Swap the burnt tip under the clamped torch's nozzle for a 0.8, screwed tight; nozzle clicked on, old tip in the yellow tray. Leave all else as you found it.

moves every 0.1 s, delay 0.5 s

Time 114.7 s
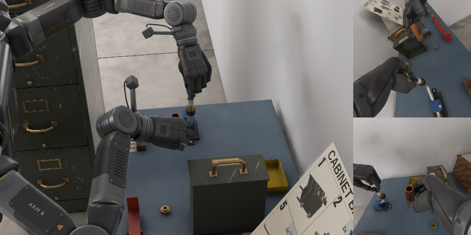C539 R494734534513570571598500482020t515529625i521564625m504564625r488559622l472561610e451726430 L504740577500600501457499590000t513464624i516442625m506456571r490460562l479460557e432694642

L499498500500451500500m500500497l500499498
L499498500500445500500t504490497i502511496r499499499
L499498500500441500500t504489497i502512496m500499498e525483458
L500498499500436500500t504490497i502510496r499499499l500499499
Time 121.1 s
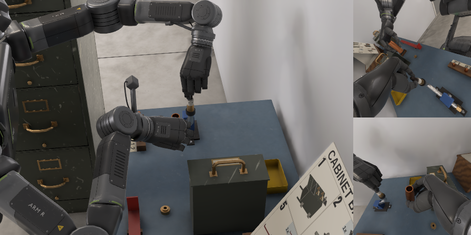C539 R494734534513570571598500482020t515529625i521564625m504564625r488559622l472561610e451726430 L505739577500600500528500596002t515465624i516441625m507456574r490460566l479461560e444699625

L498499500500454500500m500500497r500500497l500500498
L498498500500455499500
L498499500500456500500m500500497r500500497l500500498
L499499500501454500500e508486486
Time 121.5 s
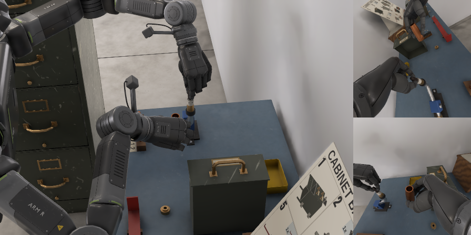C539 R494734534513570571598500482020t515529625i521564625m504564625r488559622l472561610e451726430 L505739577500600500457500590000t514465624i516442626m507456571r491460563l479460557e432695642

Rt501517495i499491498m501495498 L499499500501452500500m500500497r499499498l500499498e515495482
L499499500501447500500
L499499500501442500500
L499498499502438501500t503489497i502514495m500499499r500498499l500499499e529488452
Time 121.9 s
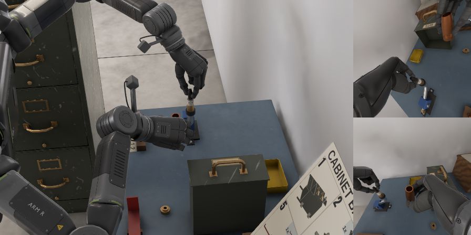C539 R494734534513570571598500482020t515529625i521564625m504564625r488559622l472561610e451726430 L504739577500600499413500550000t514464624i516442626m507456567r491460559l479460554e426683644

L499498499502436501500e529490446
L499499500501436501500e527493443
L499498500501435500500
L499498500501436500500e523508446
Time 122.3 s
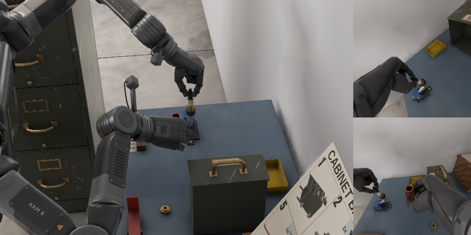C539 R494734534513570571598500482020t515529624i521565626m505564625r488559622l472561610e451726430 L504739577500600498402499480000t514464624i516442626m507456564r490460557l479459552e433678634

L499499499501437501500
L499499499501440501500e518517453
L499499500501445501500e512515456
L499498500501462500500
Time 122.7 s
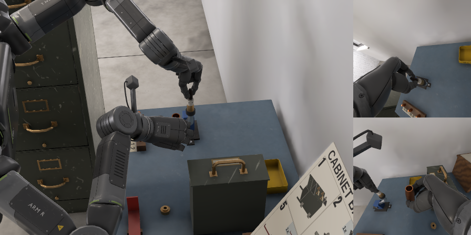C539 R494734534513570571598500482020t515529624i521565626m505564625r488559622l472561610e451726430 L504739578500600498441499419001t514465624i516443626m507455563r490458556l478458551e441675619

L500498500500481500500
hold
hold
L499498500500500500500t504488496r500499499
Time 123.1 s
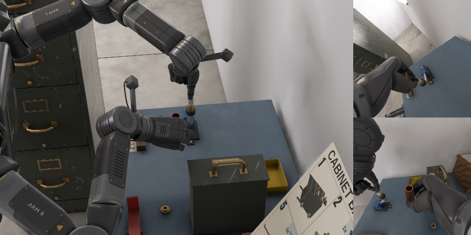C539 R494734534513570571598500482020t515529624i521565626m505564625r488559622l472561610e451726430 L504739577500600499520499402001t514465624i516443626m507455563r490458556l478458551e448680601

hold
hold
L500498500500504500500t502492498i501509497e499497499
L500498500500509500500t500498499i500502499e499493501
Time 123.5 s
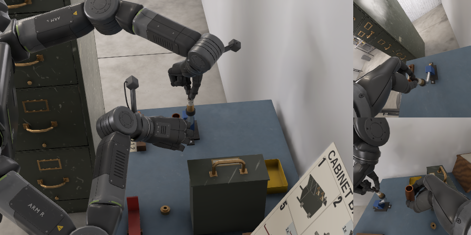C539 R494734533513570571598500482020t515529624i521565626m505564625r488559622l472561610e451726430 L504739577500600500551500414001t514465624i516443626m507455563r490458556l478458551e450682593

L500498500500515500500t500501500i500499500
L499498501500520500500t500502500i500499500
L499499501500532500500t500503500i500499500
L499499501500544500500t500503500i500499499e488479526
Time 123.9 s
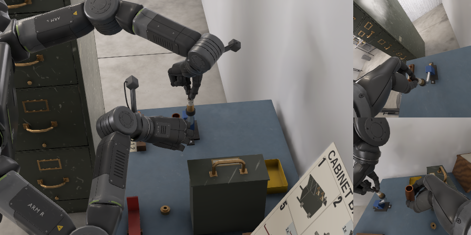C539 R494734534513570571598500482020t515529624i521565626m505564625r488559622l472561610e451726430 L504739577500600500552500414001t515465624i516443626m507455563r490457556l478458551e450682593

L499498501500554500500t500504500i499495499m500500502r500502502l500501501
L498498501500560500500i499495499m500501506r500501504l501503503e480478540
Rt502516495i499489497 L498499500500562500500t501502500i500497500m500501504r500503505l501502505
L498499500500563500500m499501507r500501506l500501504
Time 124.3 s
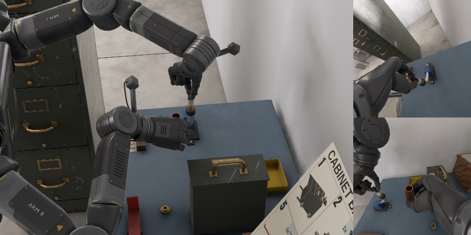C539 R494734533513570571598500482020t515529624i521565626m505564625r488559622l472561610e451726430 L505739577500600500537500407003t514466624i516440626m507455563r490457556l478458551e449679595

L498499500499563500500i500501500l500500502e474500553
L498499501499562500500m500500505r500500504l500500502
L498499501500561500500m500500502e474513549
L499499501500558500500m500500502r500500502l500500502
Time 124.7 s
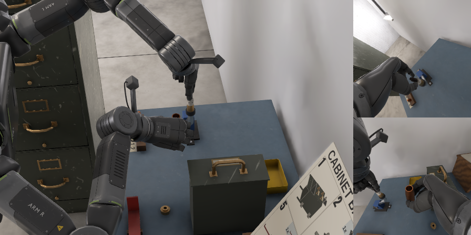C539 R494734533513570571598500482020t515529624i521565626m505564625r488559622l472561610e451726430 L505739577500600500472500404009t514470624i515436625m507455565r490459557l478459552e443671607

L500499501499554500500r500500502l500500502e482519533
L500500501499548500500
L500499501499545499500l500500502
L500499500499544500500
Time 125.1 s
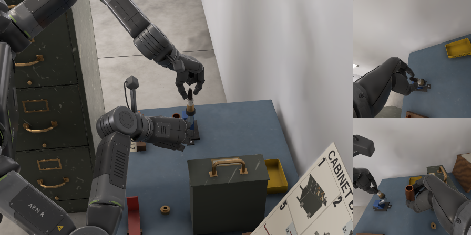C539 R494734534513570571598500482020t515530624i520565626m505564625r488559622l472561610e451726430 L504739577499600500410499457010t515470624i515436625m506456572r490460563l479461556e434670627

L500499500499543500500e506542509
L499500500500544500500
L499500501500547500500
L499499500500550500500
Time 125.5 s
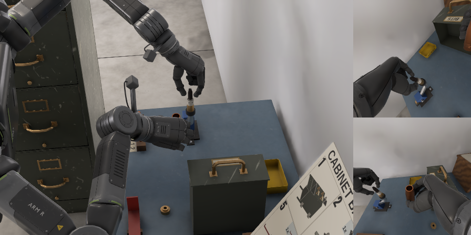C539 R494734534513570571598500482020t515530624i520565626m505564625r488559622l472561610e451726430 L504739577500600500404499528009t515470624i515436625m506457574r490460566l478461558e427677640

L499499499500555500500
L499499499500560499500e535511455
L499499499500560499500
L499499499500556499500
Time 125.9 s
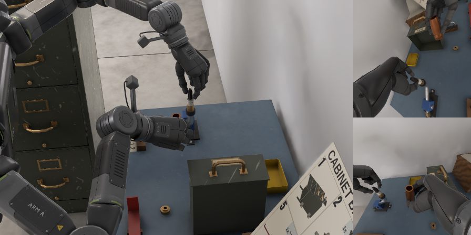C539 R494734534513570571598500482020t515530624i520565626m505564625r488559622l472561610e451726430 L504739577500600500434500576009t515470624i515436625m506457574r490460566l478461560e429691644

L498499499500540500500
L498499499501522500500
L498499501
hold
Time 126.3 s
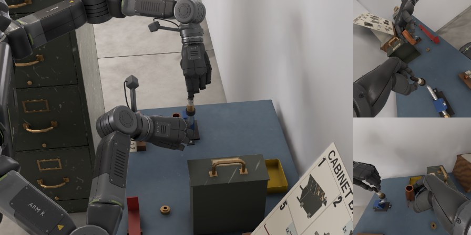C539 R494734534513570571598500482020t515530624i520565626m505564625r488559622l472561610e451726430 L505739578500600500510500600009t515470624i515436625m506457574r490460566l478461560e442699628

hold
hold
hold
L499499500500499500500t500496500i500504500
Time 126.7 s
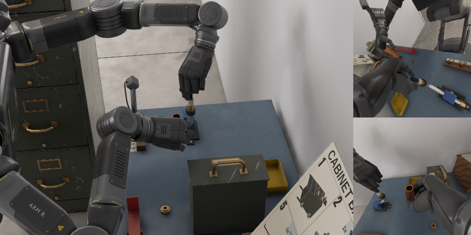C539 R494734533513570571598500482020t515530624i520565626m505564625r488559622l472561610e451726430 L505739577500600499552501585009t515470624i515436625m506457574r490460566l478461560e448699616

L499499501500497500500
L499499501500495500500t500496500i501504500
L498499501500493500500t500496500i501505500
L498499500500488500500e493498515
L499499500500481500500t500496500i500501500
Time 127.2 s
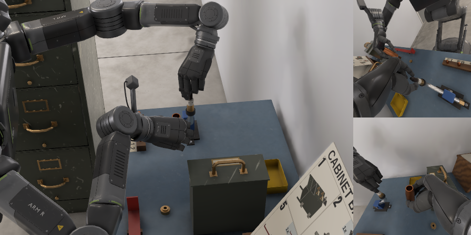C539 R494734534513570571598500482020t515530624i520565626m505564625r488559622l472561610e451726430 L504739577500600500553500585009t515470624i515436625m506457574r490460566l478461560e448699616

L499499501500468500500t500496499i500503499r500500499
L499499501500456499500t501492497i501508497m500500497r500500497l501500498
L498499501500446499500t502488495i502513495e468495549
L499498500500442499500m500500497r500500497l501500497
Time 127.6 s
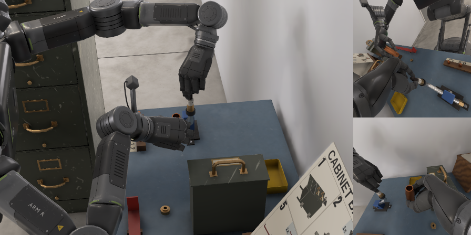C539 R494734534513570571598500482020t515530624i520565626m505564625r488559622l472561610e451726430 L504739577500600500547500588003t515466624i516441626m506456574r490460566l478461560e446699619

L499498500499445499500t502488497i502513496m500500497r500500497e469476532
L499498500499449499500m500500497l501500497
L498498500499453500500m500500497r500500497
L499499500499455500500m500500497l500500498e489469501
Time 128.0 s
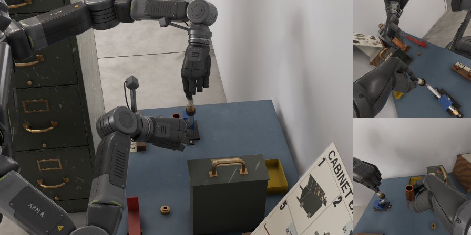C539 R494734534513570571598500482020t515530624i520565626m505564625r488559622l472561610e451726430 L505739577500600501512499599001t515465624i516441626m506456574r491460565l478461559e441699630

L499499500500456500500i502513495m500500497r499500497l500500498
L499499500500455500500
L499499500500453500500m500500497r500499498l500499498e509489486
L499499500500452500500
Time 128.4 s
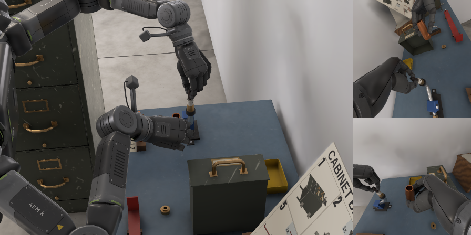C539 R494734534513570571598500482020t515530624i520565626m505564625r488559622l472561610e451726430 L505739577500600500443500582000t515464624i516442626m506456569r491460562l479461556e429691643

L499499500500447500500
L499498500500442500500m500499498r499499499l500499499
L499498499501438500500
L500498499500436500500e530494447
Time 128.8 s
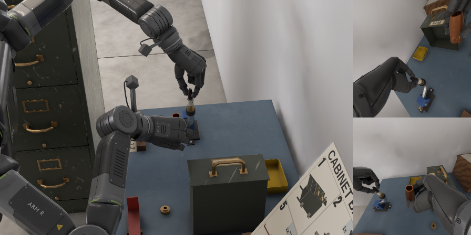C539 R494734534513570571598500482020t515530624i520565626m505564625r488559622l472561610e451726430 L504739577500600500407500537000t515464624i516442626m506456566r490460559l479461554e427680642

L499499500500436501500t501488496i502512496r500498499l500499499e526493444
L499499500500436500500
L499498500500437501500
L499499500500437501500
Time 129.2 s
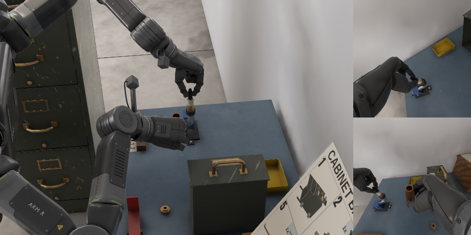C539 R494734534513570571598500482020t515530624i520565626m505564625r488559622l472561610e451726430 L504739578500600499405500470000t515464624i516442625m506456564r490459557l479459552e433677633

L499499500500439501500e517519454
L499499500500444500500e512514456
L499498500500461500500e506507467
L499498500499481500500
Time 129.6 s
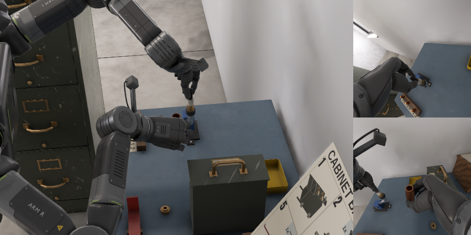C539 R494734534513570571598500482020t515530624i520565626m505564625r488559622l472561610e451726430 L504739577500600499459500409001t515465625i516443625m506455562r490458556l478458551e443674613

Rt501515495i500489496m500495498 L499499501499495500500t503488496
hold
hold
L499499501499504500500t502492497i501508497
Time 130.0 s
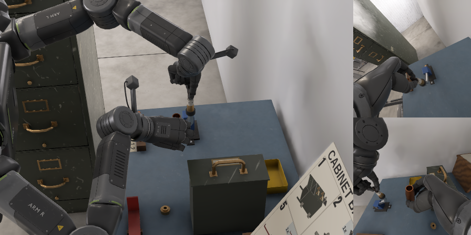C539 R494734533513570571598500482020t515530624i520565626m505564625r488559622l472561610e451726430 L504739577500600501536501407001t514465624i516442626m506455562r490457556l478458551e449681596

L499499501500509500500t500498499i500502499
L499498501500514500500t500501500i500499500
L499498501500520500500t500502500i500499500
L499498501499532500500t500502500i500498500e493483517
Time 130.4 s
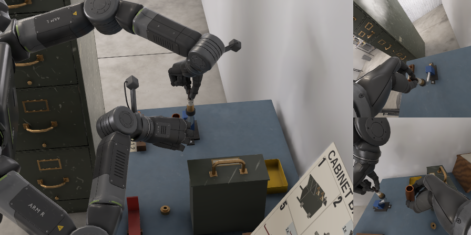C539 R494734534513570571598500482020t515529624i521564625m504564625r488559622l472561610e451726430 L504739577500600500552500414001t514464624i516442626m506455562r490457556l478458551e450682592

L498499500500544500500t500502500i500498500
L498499501500554500500t500504500i499496500m500500502r500501502l500501501e483476534
L498499501500559500500m500503504r500503503l501502505
L499499501499563500500m500500505r500502506l500501503e477484547
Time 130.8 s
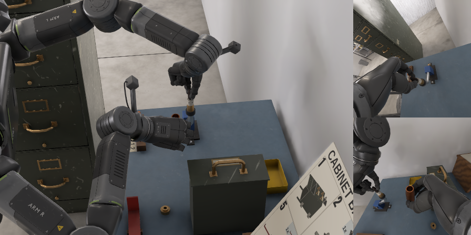C539 R494734533513570571598500482020t515529624i521564625m504564625r488559622l472561610e451726430 L504739577500600500543500410003t514465624i516441626m506455562r490457556l478458551e449680594

L499499500499563500500t501501500m500502505r500501504l501502506
L498499501499563500500m500500507r500500503
L498499501500562500500m500500505r500500502e475509552
L498499501500561499500m500499504r500500502l500500502
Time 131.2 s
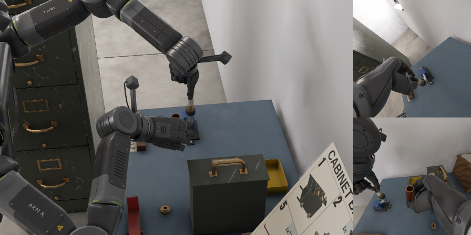C539 R494734533513570571598500482020t515529624i521564625m504564625r488559622l472561610e451726430 L505739577500600500492500400007t514468624i516438626m506455563r490457556l478458551e445673603

L499500500499559499500r500500502e477517542
L499500501499553500500m500500502r500500502
L500499501499548500500r500500502
L500499501499544500500
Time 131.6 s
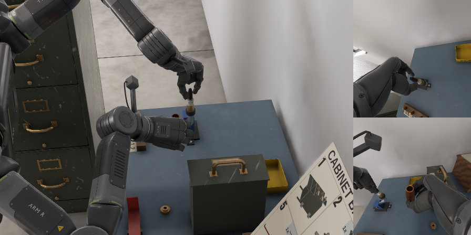C539 R494734534513570571598500482020t515529624i521564625m504564625r488559622l472561610e451726430 L505739577499600500420499439009t515470624i515436626m507457569r490460562l479461557e436669622

L500499500499543500500
L500499500500543500500
L499500500500544499500
L499499500500548499500
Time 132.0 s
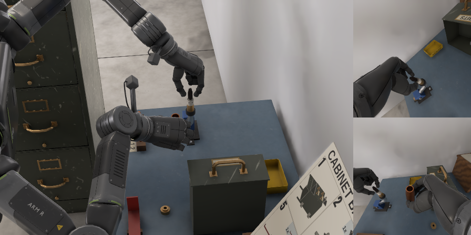C539 R494734534513570571598500482020t515529624i521564625m504564625r488559622l472561610e451726430 L504739577500600500401500513009t515470624i515436626m507456573r490460564l478461559e428675639

L499499500500551500500
L499499500500555500500
L499500499500559500500e535513456
L499499499500560499500
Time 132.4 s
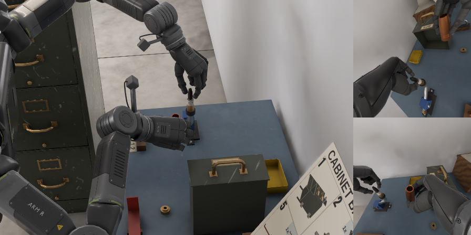C539 R494734534513570571598500482020t515529624i521564625m504564625r488559622l472561610e451726430 L504739577499600500424500565009t515470624i515436626m507457574r490460566l478461559e427685644

L499498499500557499500
L498498499500541500500
L498499500501521500500
L498499501
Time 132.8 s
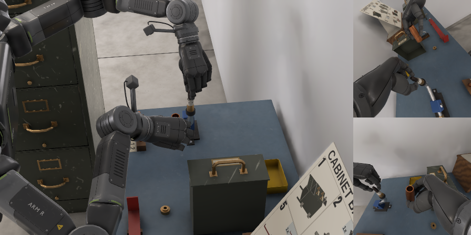C539 R494734534513570571598500482020t515529624i521564625m504564625r488559622l472561610e451726430 L505739578499600500479500598009t515470624i515436626m507457574r490460566l478461559e435696638

hold
hold
hold
Li500502499
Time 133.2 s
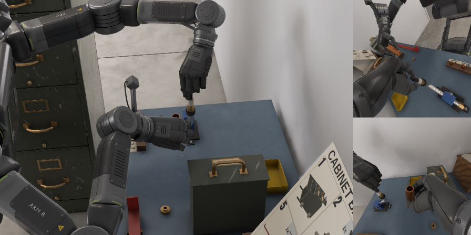C539 R494734534513570571598500482020t515529624i521564625m504564625r488559622l472561610e451726430 L505739577500600498548502588009t515470624i515436626m507457574r490460566l478461559e447698618

Lt500496500i501506500
L499499500500498500500i500505500
L499499501500495500500t500496500i500504500
L498499501500492500500t500496500i501506500
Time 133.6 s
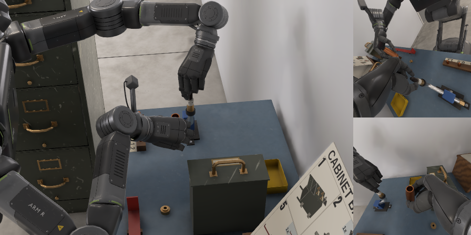C539 R494734534513570571598500482020t515529624i521564625m504564625r488559622l472561610e451726430 L504739577500600499553501585009t515470624i515436626m507457574r490460566l478461559e448698616

L498499501500488500500i500501500e493497515
Rt503516496i500491498m500495498 L499499500500481500500t500501500i500502499
L499499501500468500500t501495498i501506497m500500499
L499499501500456499500t502490497i502512496m500500497r500500497l501500497
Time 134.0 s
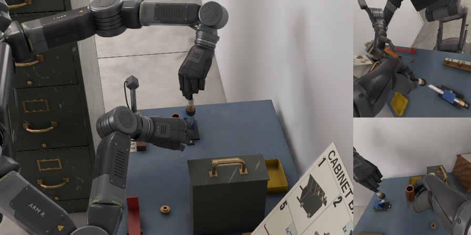C539 R494734534513570571598500482020t515529624i521564625m504564625r488559622l472561610e451726430 L505739577500600500551500586004t515467624i516440626m507457574r490460566l478461559e448698616

L499498501500447499500t502487496i502513496e467493548
L499498501500443499500m500500497r500500497
Rt501515496i499489497 L498498501499444499500m500500497r500500497l501500498e468474532
L498498500499448499500i502513495m500500497l501500498
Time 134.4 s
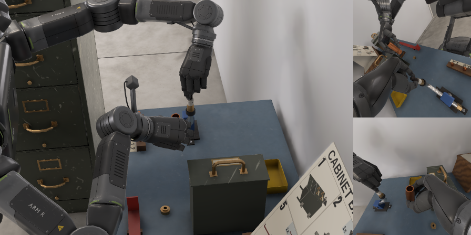C539 R494734534513570571598500482020t516529624i521565626m504564625r488559622l472561610e451726430 L505739577499600500534500594003t515467624i516441626m507457574r490460566l478461559e445697622

Re500501500 L499498500499453500500m500500497r500500497l500500498e482465508
L499499500500455500500m500500497r500500497l500500498
L499498500500455500500
L498498500500456499500m500500497r500499498l500499498
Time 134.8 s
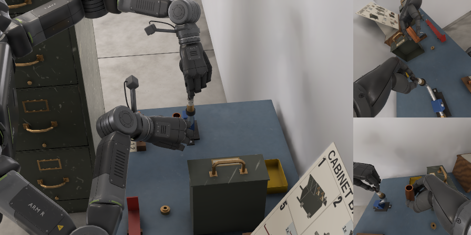C539 R494734534513570571598500482020t516530624i522565626m504564625r488559622l472561610e451726430 L505739577500600501466499594000t515465624i516442626m507456571r490460563l479461556e435695638

L498498500501455500500e506481484
L499498500501453500500m500500497r499499498e513491481
L499498500501449500500
L499498500501442500500m500499498r500499499l500499499
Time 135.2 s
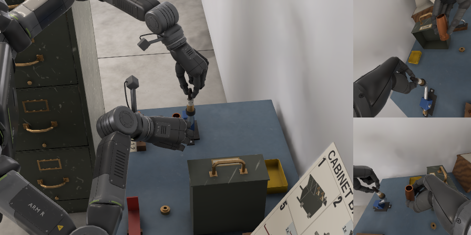C539 R494734534513570571598500482020t516529625i521565626m504564625r488559622l472561610e451726430 L505739577499600500417500556000t515465624i516442625m507456567r490460559l479461554e427683643

L499498500501439500500e527486451
Rt500515495 L500498500501437500500
L500498500502436500500r499499499l500499499
L499498500501435501500e528507444
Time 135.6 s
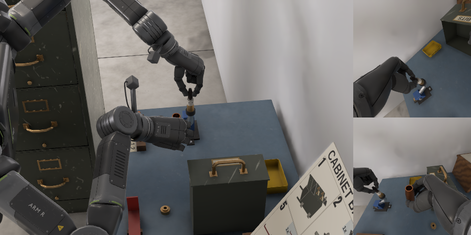C539 R494734534513570571598500482020t516529625i521565626m504564625r488559622l472561610e451726430 L504739577499600499400499499000t515464624i516442625m507456564r490459557l479460552e428675638

L499498500501435501500e523508444
L499498500501436500500
L499498500501439500500
L499498500500444501500e516526461
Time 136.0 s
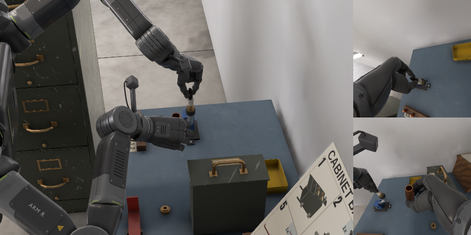C539 R494734534513570571598500482020t516529624i521565626m504564625r488559622l472561610e451726430 L504739577500600498430499428001t515465624i516443625m507455563r490458557l478459551e437671623

L499498500500459501500
L499498500500478500500
L499498500
hold
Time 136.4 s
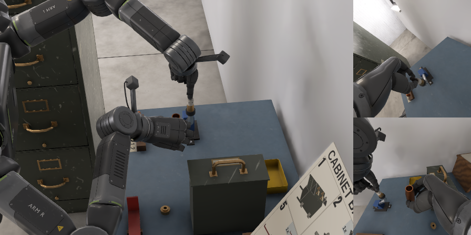C539 R494734533513570571598500482020t515529624i521564626m504564625r488559622l472561610e451727430 L504739577501600500507499400001t515465624i516443625m507455563r490458556l478458551e445674603

hold
L499498500500504501500t502492497i501509497r500499500
L499498500500509501500t500498499i500503499r500499500
L499498500500515500500t500501500i500499500r500501500
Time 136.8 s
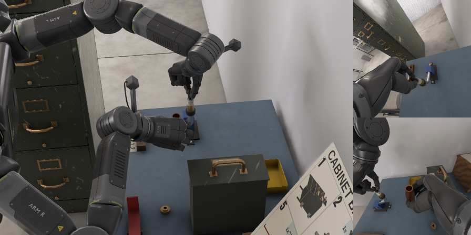C539 R494734533513570571598500482020t515529624i521564626m504564625r488559622l472561610e451726430 L504739577500600500552499414001t514465624i516442625m507455563r490458556l478458551e449681593

L499498500500520500500t500502500i500499500r500501500
L499498501500532500500t500502500i500499500e492483517
L499499501500544500500t500503500i500498499
L498498501500554499500i500498499e484477535
L498499501500559500500
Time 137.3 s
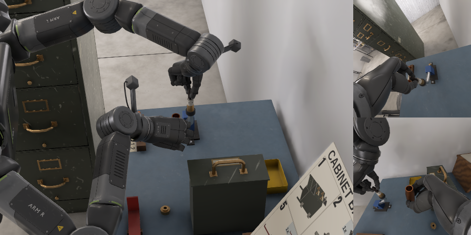C539 R494734533513570571598500482020t515529624i521564626m504564625r488559622l472561610e451726430 L504739577500600500547500412002t515465624i516442625m507455563r490457556l478458551e449681593

L498498501500562500500i499498500m500500502r500500501l500501501e478485546
L499499501500562500500r500501504l501503503
L498499500499563500500t500501501m500501507r500501507l501502505e473498553
Rt502515496 L498499500499563500500m499501504l501501503
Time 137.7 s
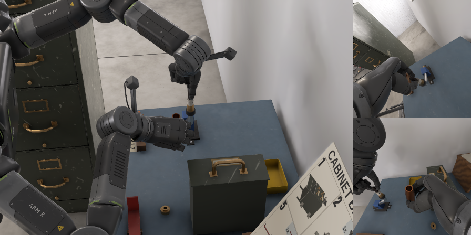C539 R494734533513570571598500482020t515529624i521564626m504564625r488559622l472561610e451726430 L505738577500600500509500400005t515467624i516440625m507455563r490458556l478458551e446675600

L498499500499561500500m499501507r500500504l500499504e474512548
L499500501500559500500i500500501m499500505r500501503l500501504
L499500501500553500500m500500505r500500502
L500499501499548500500r500500502
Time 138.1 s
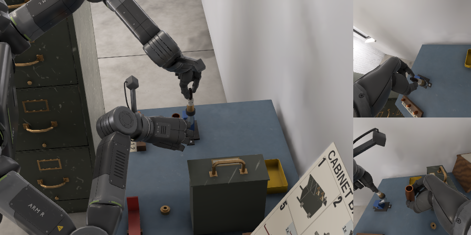C539 R494734534513570571598500482020t515529624i521564626m504564625r488559622l472561610e451726430 L505738577500600500435500424008t515469624i515437625m507455564r490459557l478459552e439669617

L500499501499544500500l501500501e494524518
L500499501499543499500r500500501
L499499500500543499500
L499499500500544500500
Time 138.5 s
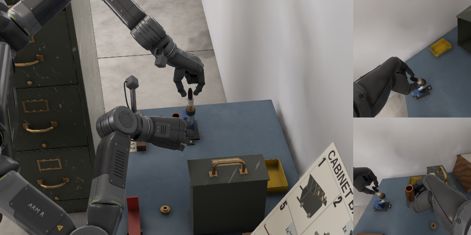C539 R494734534513570571598500482020t515529624i521564626m504564625r488559622l472561610e451726430 L504738577499600500400499495008t514470625i515436625m506457571r490460564l478460557e429673635

L499500500500547500500
L499500500500551500500
L499499499500556500500
L499499499500560500500e535513455
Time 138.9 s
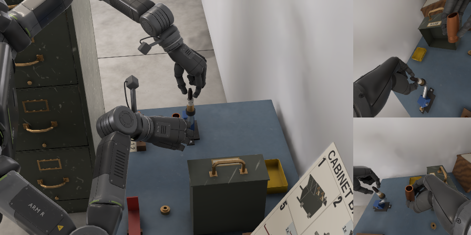C539 R494734534513570571598500482020t515529624i521564626m504564625r488559622l472561610e451727430 L504738577500600500420500560008t514470625i515436626m506457574r490460566l479461559e427685644

L499499499500559499500
L499499499500555499500
L498499499500541500500
hold
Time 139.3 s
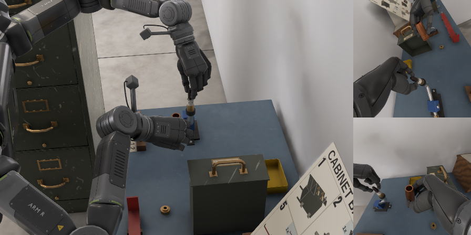C539 R494734534513570571598500482020t515529624i521564626m504564625r488559622l472561610e451727430 L504738578500600500470500595008t514470625i515437626m506457574r490460566l479461559e435696638

L498498501501507500500
hold
hold
L500499501501498500500t501495500i501505500
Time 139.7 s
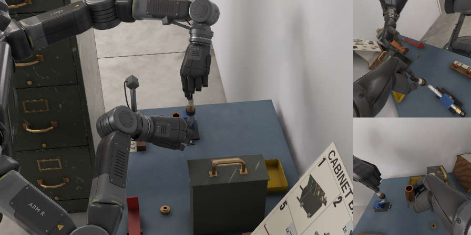C539 R494734534513570571598500482020t515529624i521564626m504564625r488559622l472561610e451726430 L505738577500600499536501593008t514470625i515437626m506457574r490460566l479461559e445698623

L500499500501497500500t501494500i501507500
L499499500501495500500t501494500i501507500
L498499501500493499500t500494500i500507500
L498499501500488499500t500495498i500506498e493498517
